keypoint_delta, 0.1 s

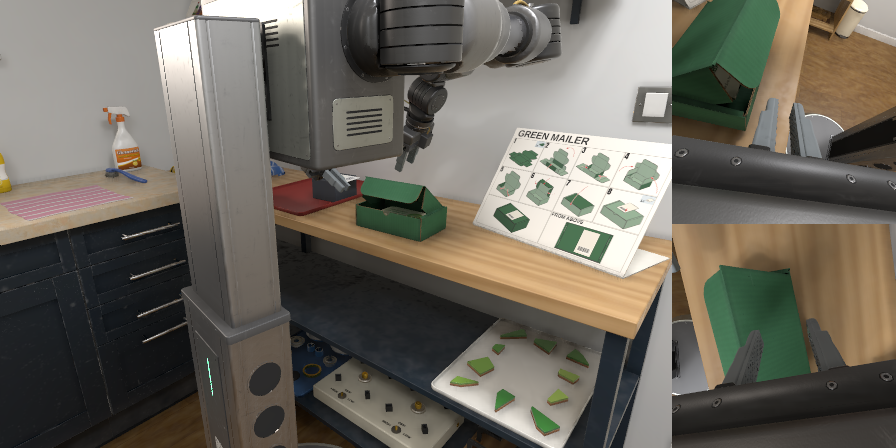R 186 242 1203, -17 88 44, 65 -24 72, 49. L 11 302 1189, 63 55 -54, -63 -4 -77, 15. Base. Camera 429, -1 33 94, 100 3 0

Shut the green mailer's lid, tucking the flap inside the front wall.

R500500500 L505511517502473480505486488 B500500500
